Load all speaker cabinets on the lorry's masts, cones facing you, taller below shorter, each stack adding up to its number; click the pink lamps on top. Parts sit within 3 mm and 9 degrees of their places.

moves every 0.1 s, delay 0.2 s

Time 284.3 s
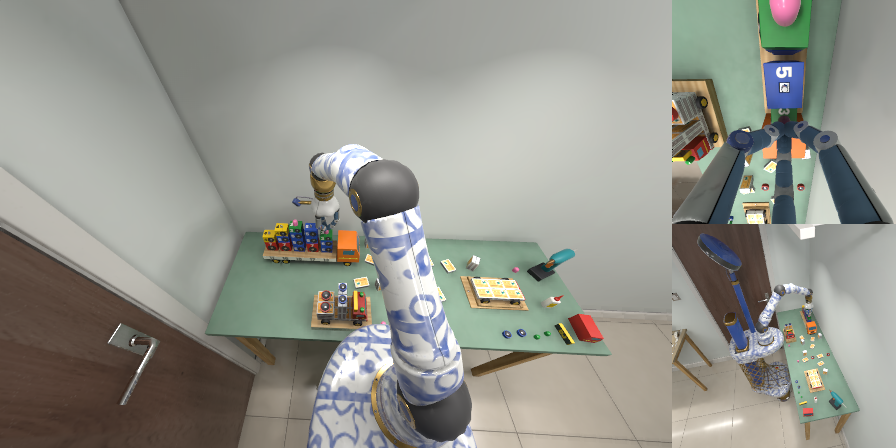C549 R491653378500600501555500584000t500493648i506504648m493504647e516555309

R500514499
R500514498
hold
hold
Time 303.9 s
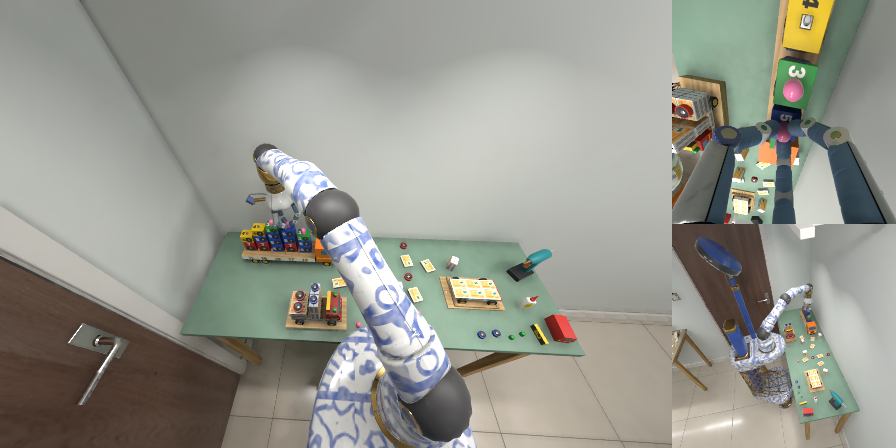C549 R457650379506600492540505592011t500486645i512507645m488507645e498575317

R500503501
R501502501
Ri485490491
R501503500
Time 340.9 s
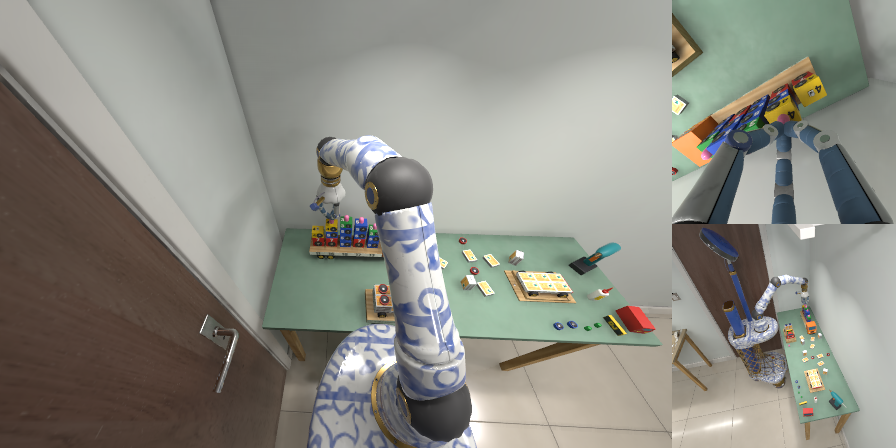C549 R496646385500600500454500589000t500492647i507504648m494503648e522556313

R500505500m507496496
R500500500t500506497i491495495m509495495
Rt500507496i490495494m510494494
hold
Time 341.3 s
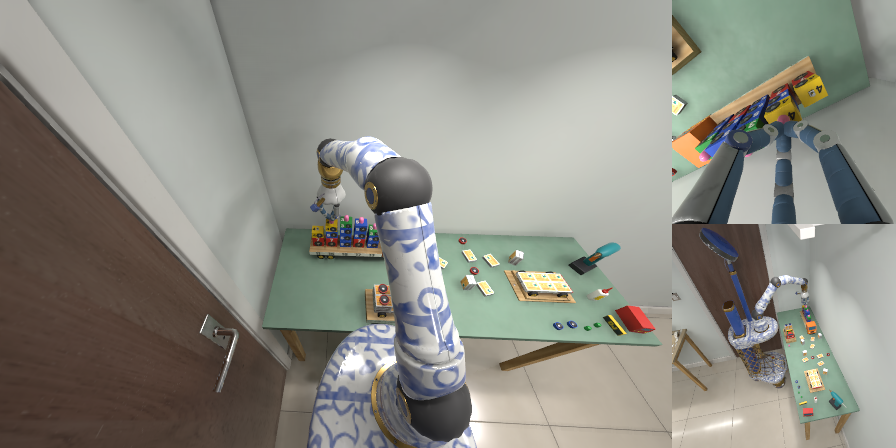C549 R496647385500600500454499589000t500492647i507503648m494503648e522556313

Ri490495495
hold
hold
R500502500
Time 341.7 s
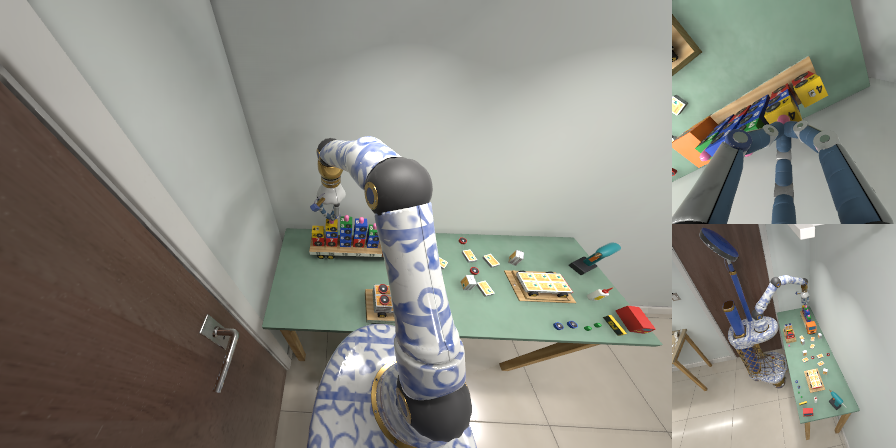C549 R496647385500600500454500589000t500493647i506503647m494503648e522556313

R500505500t500504498i493496496m507496496
R501507500
R501509500t500507497i490495495m510495495
R501511500
R501512499
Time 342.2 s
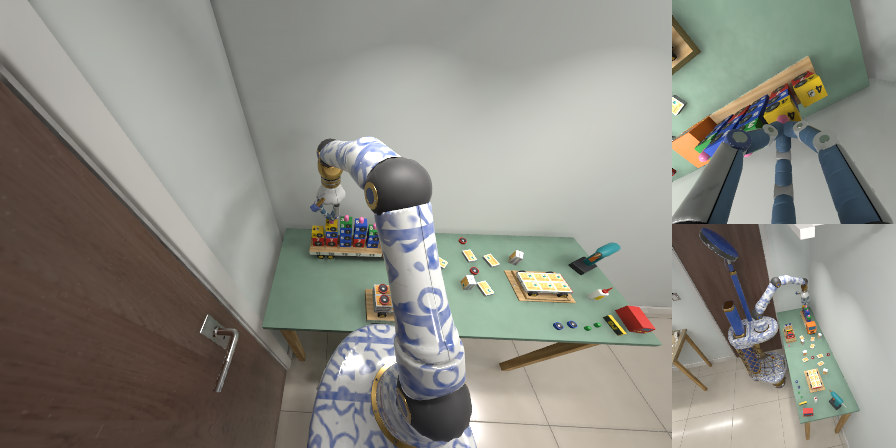C549 R496647385500600501454499589000t500492647i506503647m494503648e522556313

R501513499
R501515499
hold
R501514499
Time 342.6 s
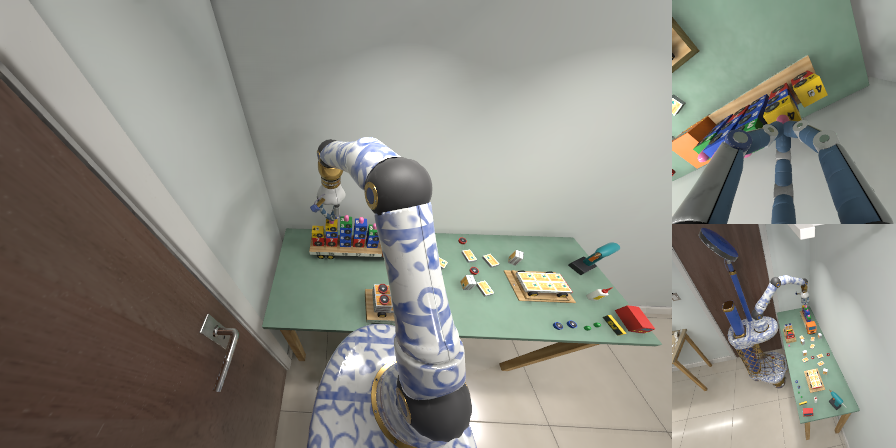C549 R496647386499600501454498589000t500492647i506503647m494503647e522556314

R501510499
R501506499
R500501500
R500496500
R500492500
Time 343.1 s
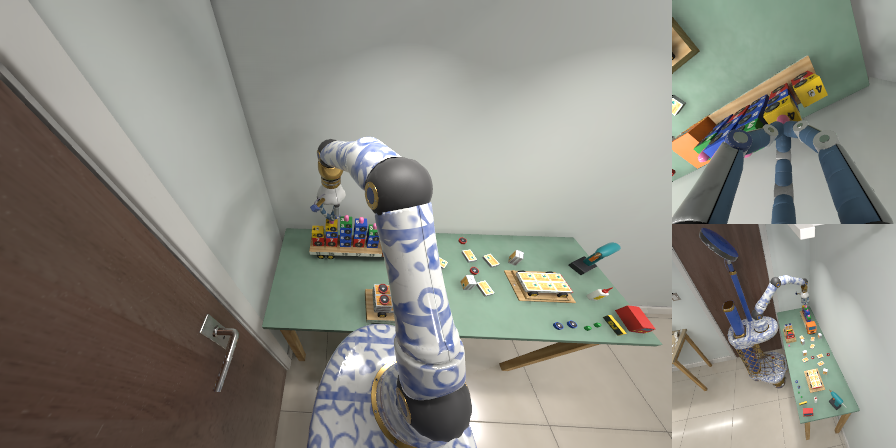C549 R496647385499600501454499589000t500492647i506503647m494503648e522556313

R501491499t500508496i490494494m511494494
R501494499i488494493m512494493
R500498500t500509495i487493492m513493492
Rt500510494i486493491m514492491
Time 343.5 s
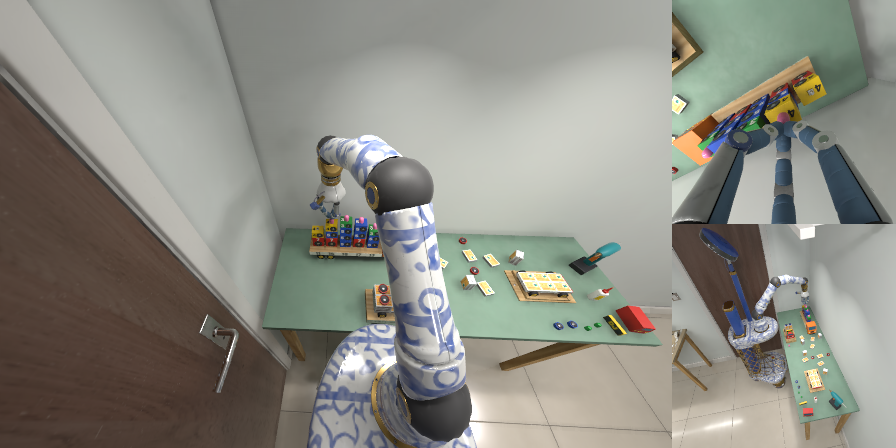C549 R496645385500600500454500589000t500492647i506503648m494503648e523556312

hold
R500499500t500510495
R500494500t500504498i494497496m507497496
R501489499m506497496
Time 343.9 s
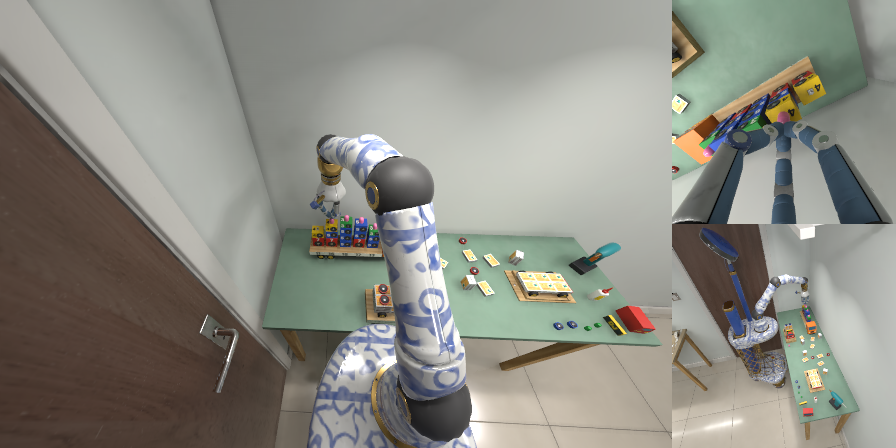C549 R496644385500600500454500589000t500493647i506503648m494503648e523556312

R504488497500499500500
R509490493500497500500t500504498i494497497m506496496
R521494484500493500500t500499499i499499498m501499498
R534498473500489500500t500490500i509505499m491505499
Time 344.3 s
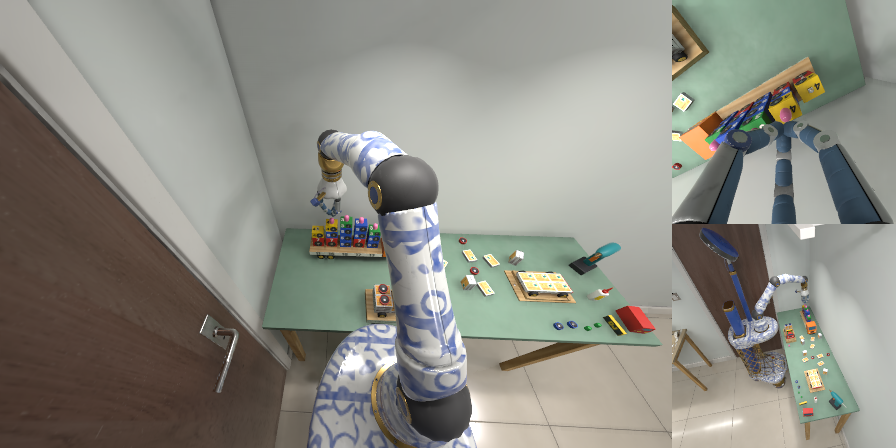C549 R497640384500600500453500588000t500492647i506503647m494503648e523554311

R545499464500485500500t500484499i515508499m485508499
R551500459499483499500t500486500i514508500m486508500
R553500457499482499500
R553500457499482499500
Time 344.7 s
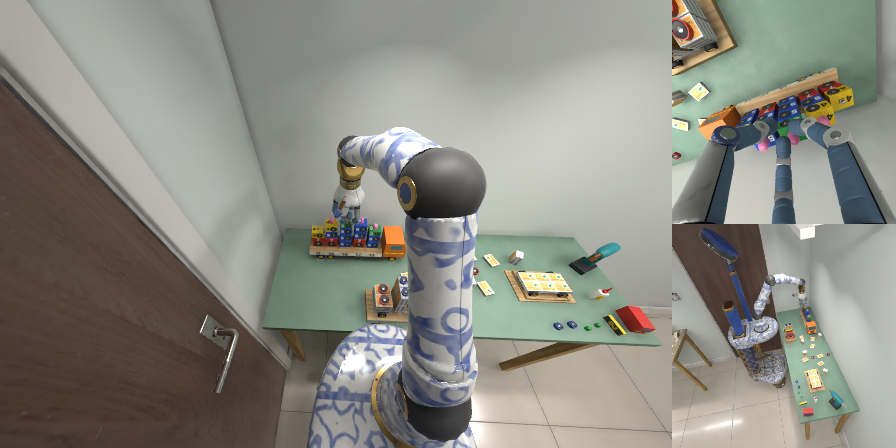C549 R512639372499600501438499578020t500480646i516508646m485508646e531546301

R554499457499482499500i501501500m499501500
R555500457499481499500
R554501458499481499500
R554504458499482499500
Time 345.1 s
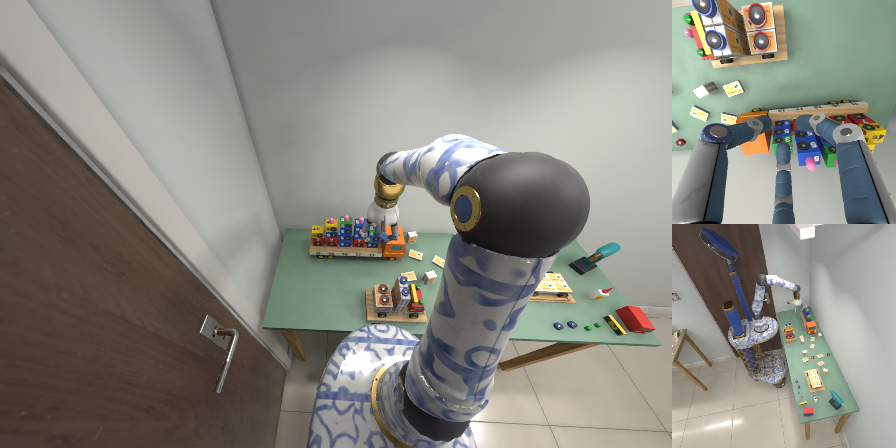C549 R535639354500600501419499559033t500475647i522512646m479512647e539537284

R554514457499482499500
R554527457499482499500
R555542458499482499500
R554552459499482499500
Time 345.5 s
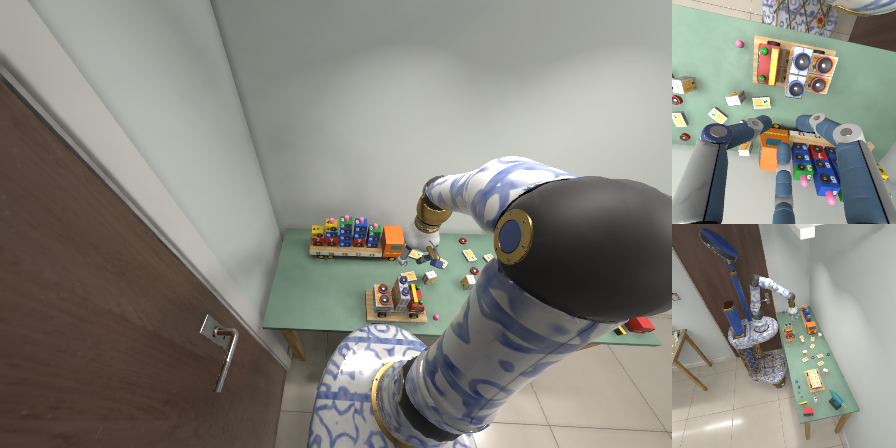C549 R557644335500600501407499535033t500475647i521512646m479512647e542534271

R549557462500484499500
R542558466500486499500
R528553477500490498500
R515545488500495498500
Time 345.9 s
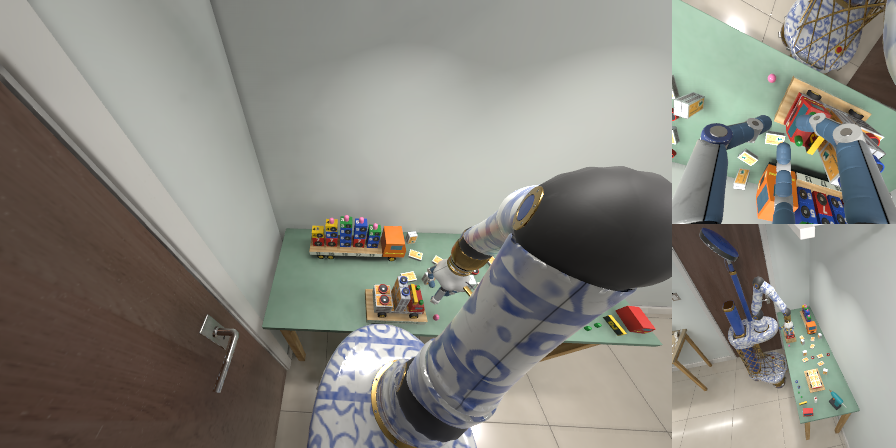C549 R578665318499600501401499512033t500475647i521512646m479512647e550536277

R506531496
R502516499
R501506500
hold
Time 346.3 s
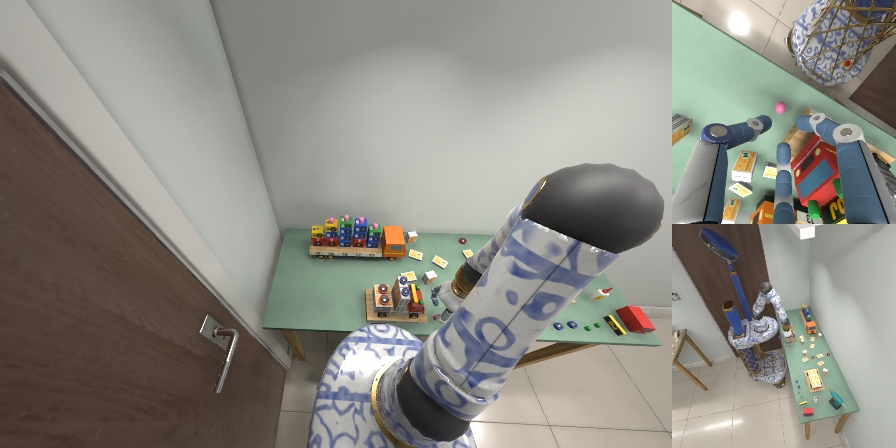C549 R584682314500600501400500505033t500475647i521512646m479512647e563543289

hold
R500500500
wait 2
R500502500
R501504500
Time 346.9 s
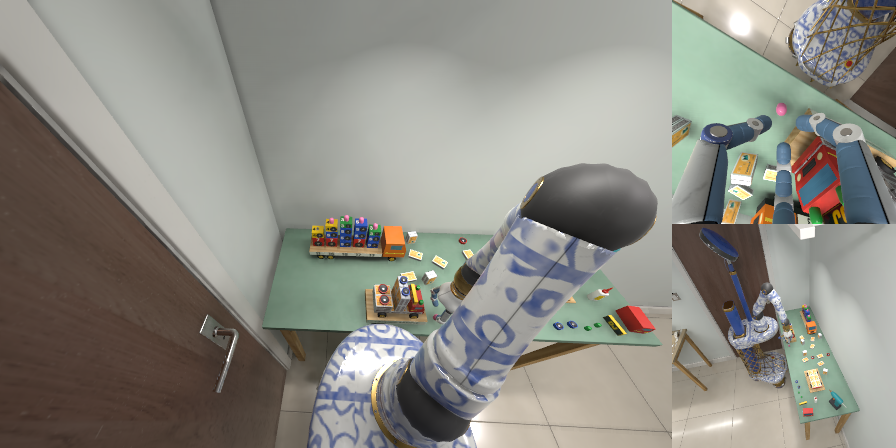C549 R584683314500600501400500505033t500475647i521512646m479512647e564544290

R502510500499499501500
R503516501
R503522501
R502525500
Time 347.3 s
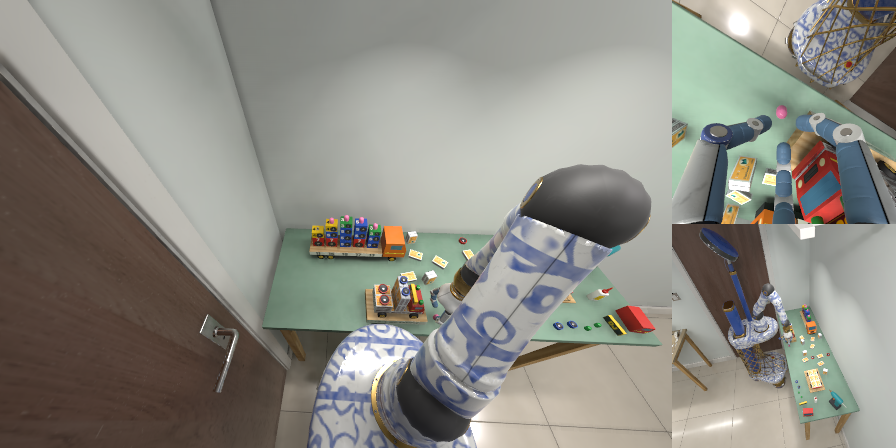C549 R584686314499600500400499504033t500475647i521512646m479512647e566545292

R501523500
R500520500t500503500i498499500m503499500
R500513500t500505500i496498500m505498500
R500506499t500505500i496498500
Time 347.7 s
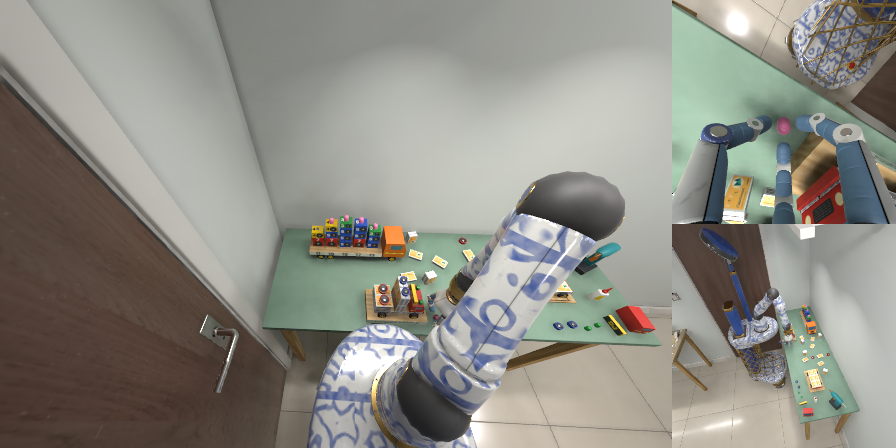C549 R585695314499600500400499504033t500475647i521512646m479512647e573553299

R500502500t500505500i496498500m504497500
Rt500505500i496498500m504497500
Rt500505500i496498500m504497500
R500501499t500505500i496498500m504497500
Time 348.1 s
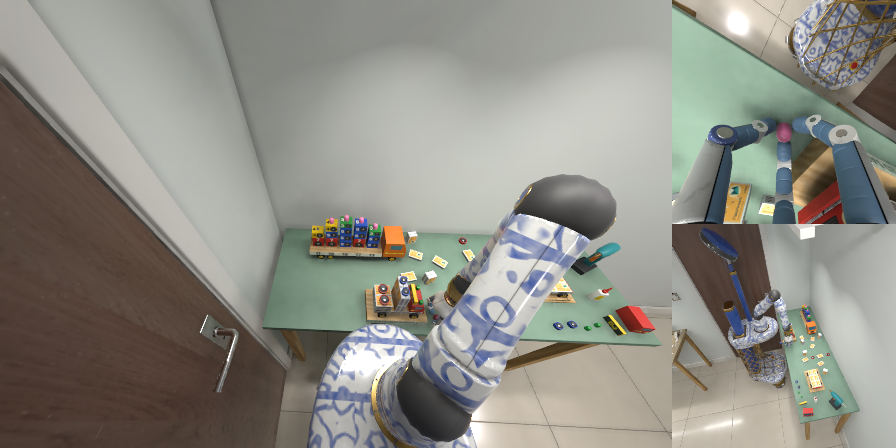C549 R585698314500600500400500504022t500482647i517510646m484510647e575555301

Rt500505500i496498500m504497500
Rt500502499i497498499m504498499
Rt500508496i489494494m511494494
Rt500513492i482490489m518490488
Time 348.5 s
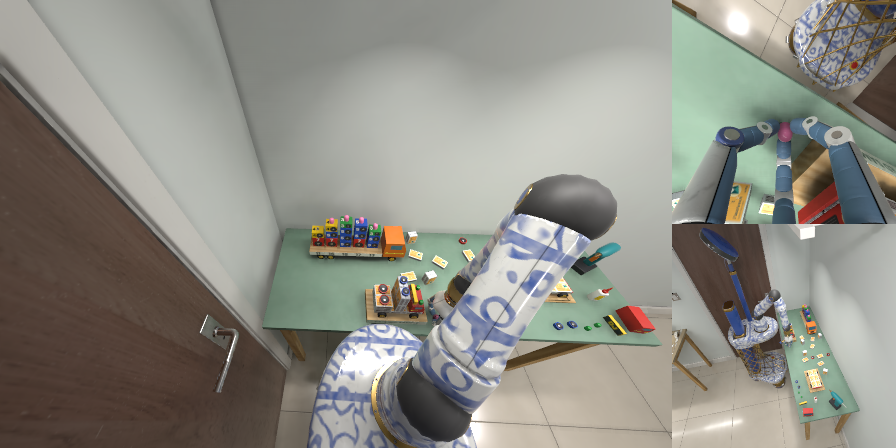C549 R585698314500600500400500504015t500486647i514508647m486508647e575555301

Rt500515491i480489487m520489486
Ri481489488m519489488
hold
Rt500514493m519490488
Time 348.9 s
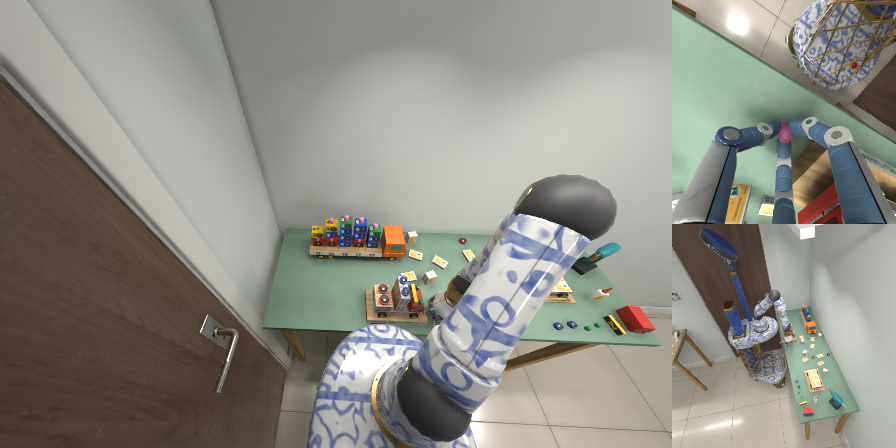C549 R585698314499600500400499504012t500487646i513508646m488507646e575555301

hold
R500500500
R500497500
R500492500
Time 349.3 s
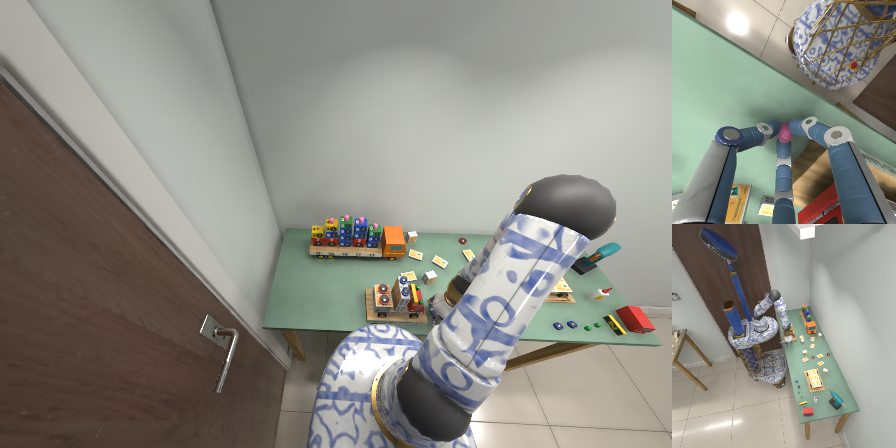C549 R585698314499600500400499504012t500487646i513507646m488507646e575555301

R500479500
R500465500
R499453500
R497447501500501500500e462468464
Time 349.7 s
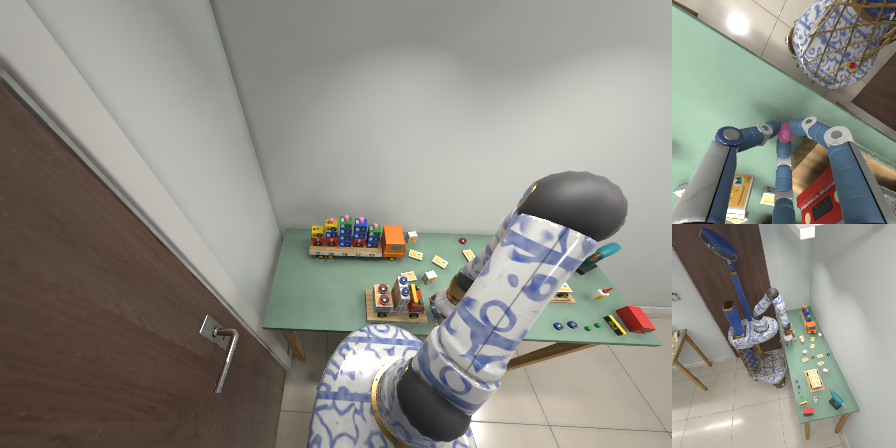C549 R585692314500600500400500504012t500487646i513507646m488507646e573552298

R490444507499503500500e458472463
R480443515499506500500e459477462
R467443524500509501500
R455444531500513501500
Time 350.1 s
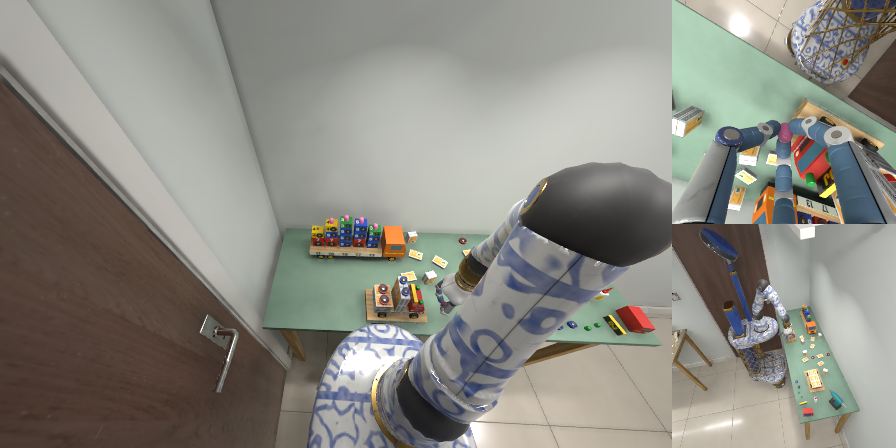C549 R582670316500600500400500507012t500487646i513507646m488507646e558539284

R448451536500515501500
R446459538500516501500
R446474538500516501500
R445487539500516501500
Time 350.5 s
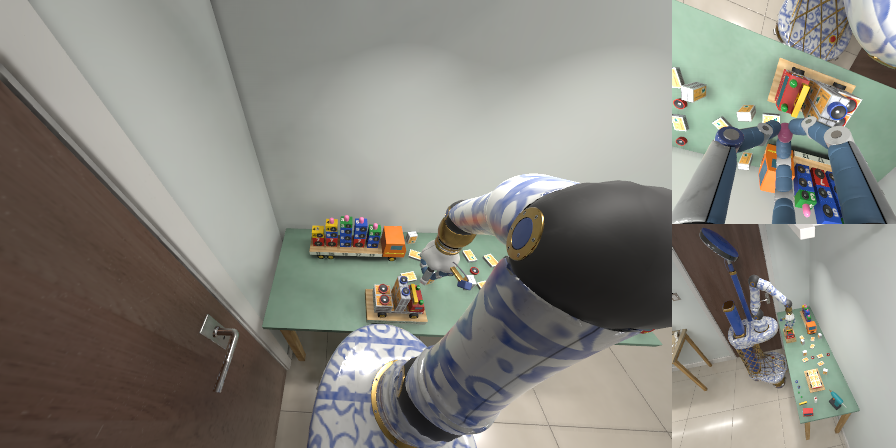C549 R564648329501600500403501526012t500487646i513507646m488507646e544533270

R444496540500516502500
R444499539500516502500
R444500538500516501500
R444501539501516501500
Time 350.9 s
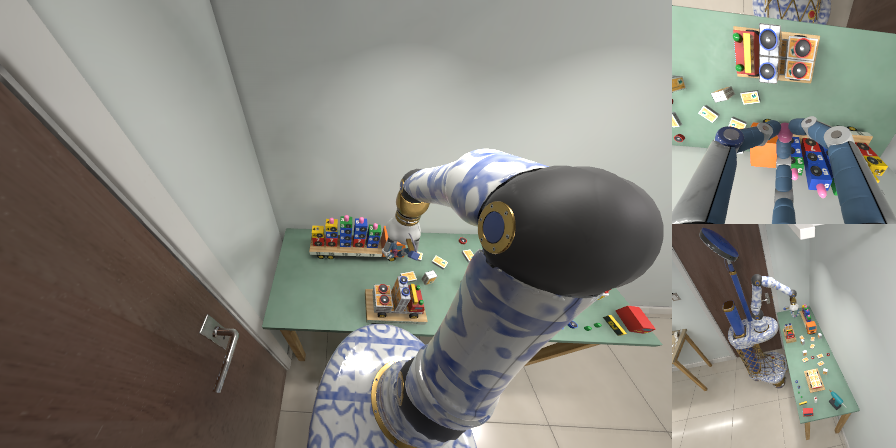C549 R542642345500600500412501548012t500487646i513507646m488507646e541534275

R445501539501516501500
R444501538501516501500
R444501538501516501500i480491488m519491488
R445501538501516501500
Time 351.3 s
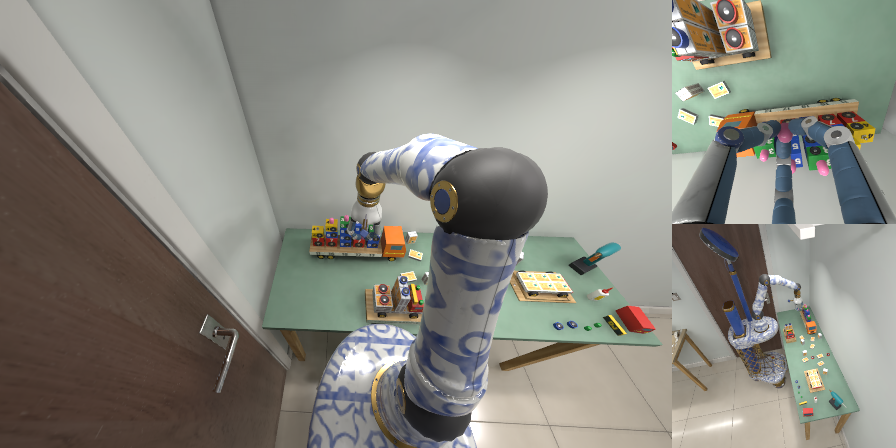C549 R519642361501600499426501567012t500487646i513507646m488507646e536539290

R445501538500516501500
R447502536500515501500
R455506531501513501500
R465513524501510501500
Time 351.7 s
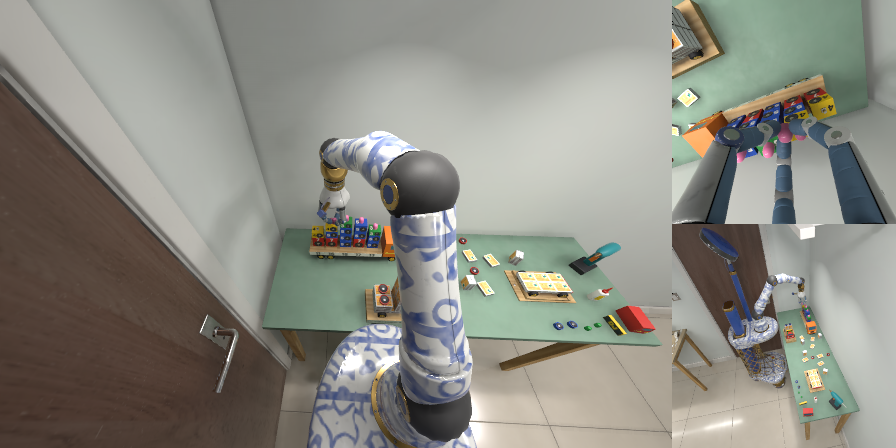C549 R496642377501600499443501582011t500487646i513507646m488507646e526549305

R479523514501506501500
R490530507
R497525503
R499516501
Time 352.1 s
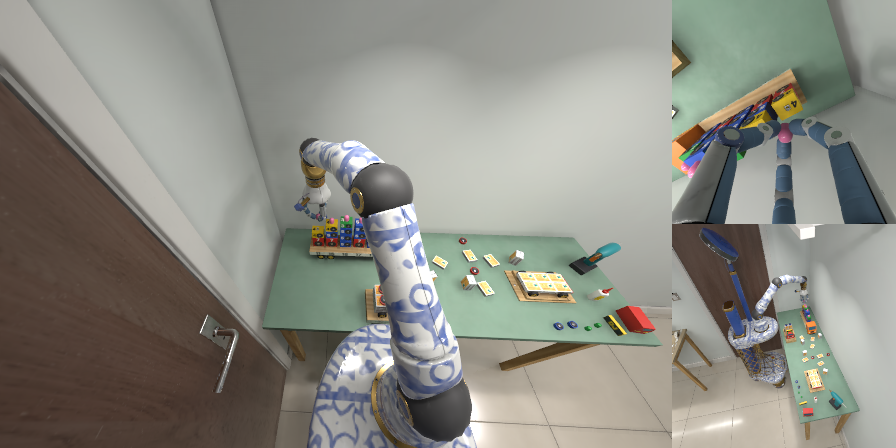C549 R484649386500600499453501589011t500487646i513508646m488507646e517561315

hold
hold
R501500500
hold
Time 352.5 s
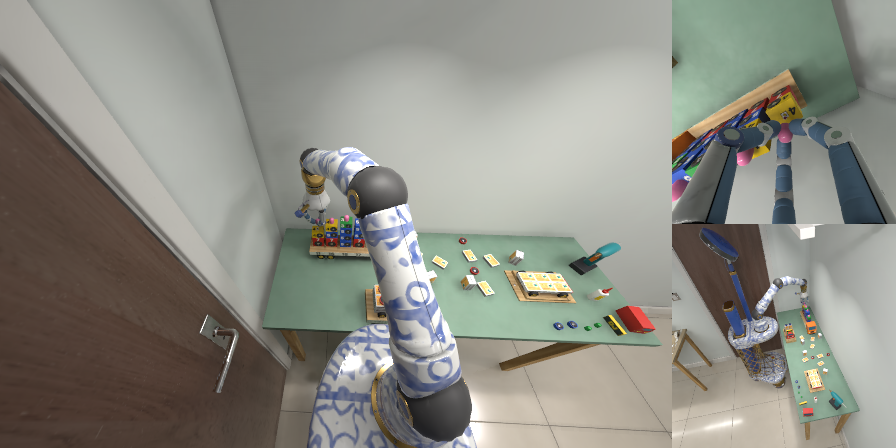C549 R484655386500600500453500589011t500487646i513507646m488507646e516563318

hold
hold
R500501499
R500503499500501500500
R499504499
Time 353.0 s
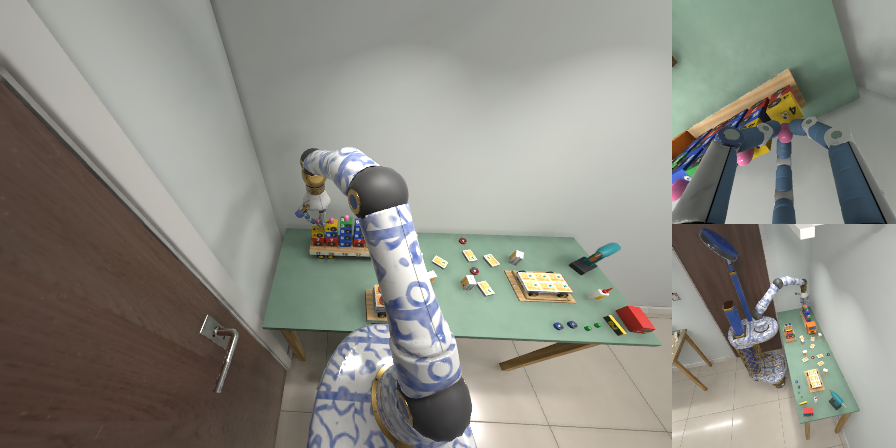C549 R484655386500600500453500589011t500487646i513507646m488507646e516563318

R499504499
R499504498
R499504498501500500500
R499505498
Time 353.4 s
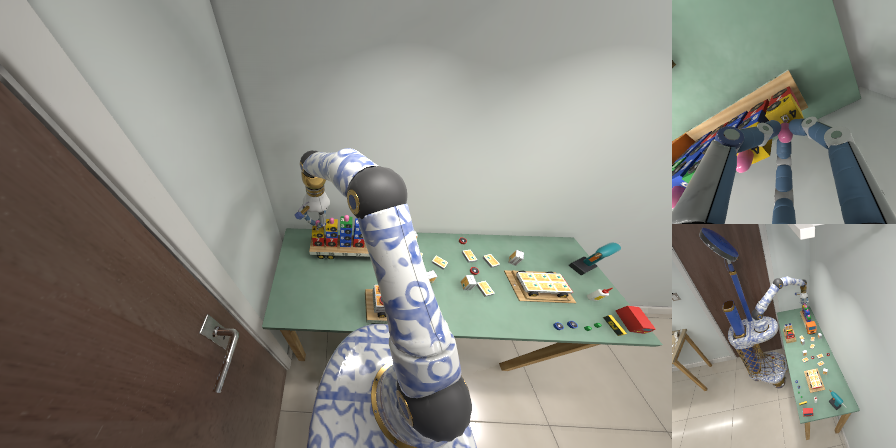C549 R483657386500600500454500589011t500487646i513507646m488507646e516563318

R500505498
R500505499
R500504500
R500504500t500513493i480490487m520492488
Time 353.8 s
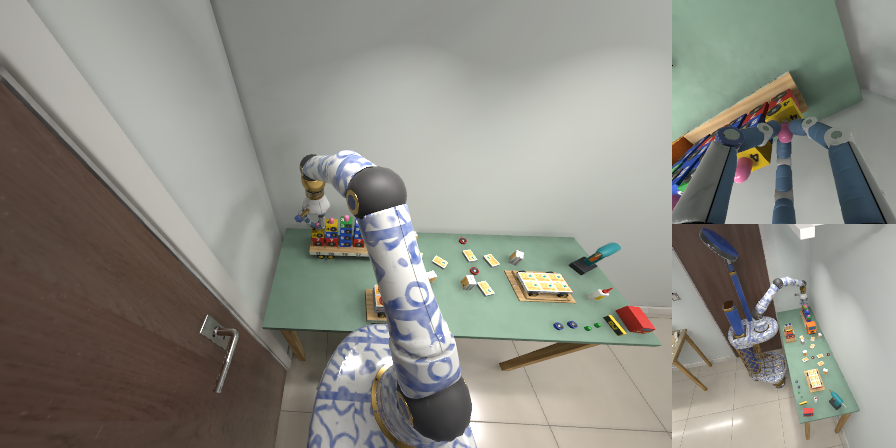C549 R483659385500600501454499589011t500487646i513507646m488507646e516563317

R500504500
R500504500
R500504500
hold
